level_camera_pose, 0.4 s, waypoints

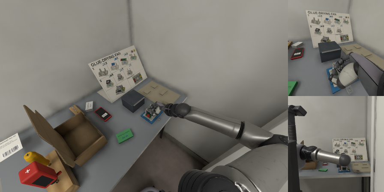R 34 507 387, -71 70 -9, -9 4 100, 0, tips 15 30 90, 16 46 91, 6 37 56, -8 35 50. Base. Head -27 44. Camera 595, 0 70 72, 100 0 0
R509627347429570491491504600000t500500500i500500500m500500500r500500500 B500500500 E500500

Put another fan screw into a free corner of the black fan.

R515626352411545491492505600000t500503499i501498499
